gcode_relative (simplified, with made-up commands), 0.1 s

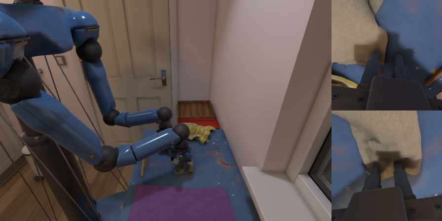R 505 -5 837, 0 0 -100, 100 -7 0, 26. L 425 141 842, 0 1 -100, -94 -34 0, 27. Base. Camera 494 -612 1504, -7 87 -48, 100 6 -5

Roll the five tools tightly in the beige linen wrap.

T1 G91 G1 X0.0 Y0.0 Z-1.5
T2 G91 G1 X6.9 Y2.4 Z-0.5
